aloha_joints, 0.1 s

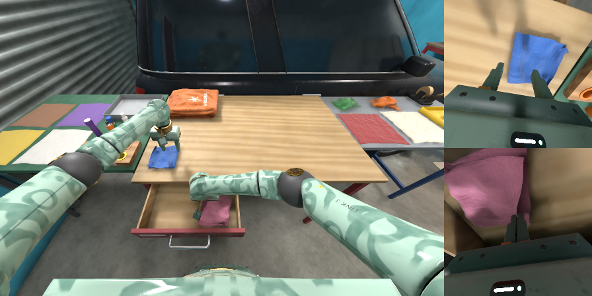R joints 60 -5 -104 66 70 -80 108, 409 68 731, 19 -1 -98, 0 100 -1, 1. L joints 65 22 -57 57 89 -110 63, 590 238 875, 0 4 -100, 0 100 4, 57. Torso joints 361. Base. Head 0 49. Camera 136 0 1395, 66 0 -75, 0 -100 0
[1.131, 0.389, -0.995, 1.000, 1.556, -1.925, 1.091, 0.51, 1.051, -0.089, -1.810, 1.146, 1.229, -1.393, 1.891, 0.01, 0.361, 0.000, 0.000, 0.000, 0.000, 0.850]

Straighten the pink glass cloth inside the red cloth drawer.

[1.131, 0.389, -0.995, 1.000, 1.556, -1.925, 1.091, 0.51, 1.043, -0.121, -1.806, 1.098, 1.230, -1.385, 1.872, 0.00, 0.361, 0.000, 0.000, 0.000, 0.000, 0.848]
